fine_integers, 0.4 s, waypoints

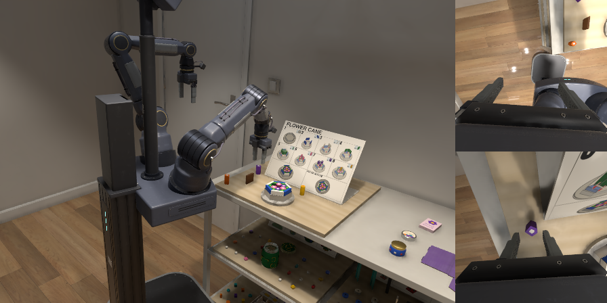R 570 61 96, 0 1 -100, 15 -99 -1, 46. L 270 269 400, 0 0 -100, 0 -100 0, 110. Base. Camera -514 -1208 776, 53 76 -36, 83 -56 4
57012,6082,9638,-31268,-2369,-61,4560,26992,26871,39960,-31407,2,-38,11000,0,0,0

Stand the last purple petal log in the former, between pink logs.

56982,6158,6977,-31320,-2716,-108,4560,26987,26858,39961,-31390,3,-53,11000,4,1,-1
